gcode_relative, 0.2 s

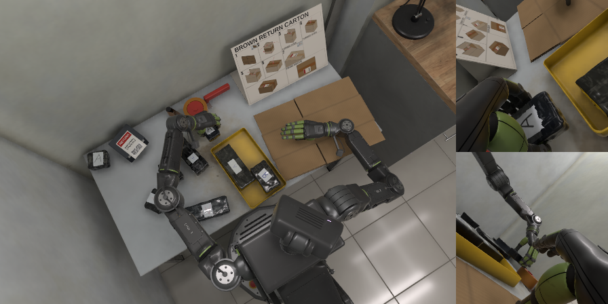R 373 -276 72, 45 70 -55, 13 56 82, 96, tips 15 -14 121, 21 106 124, 4 106 125, -13 107 122, -28 104 102. L 583 -2 69, -1 -3 -100, 0 100 -3, 54, tips 16 -11 125, 20 -80 125, 3 -79 125, -13 -78 121, -27 -87 110. Base. Camera 52 121 1482, 27 -9 -96, -51 -86 -6

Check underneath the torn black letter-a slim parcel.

T1 G91 G1 X0.0 Y0.3 Z0.1
T2 G91 G1 X-13.8 Y16.0 Z25.9 A-8.6 B1.7 C-0.2 S38.9
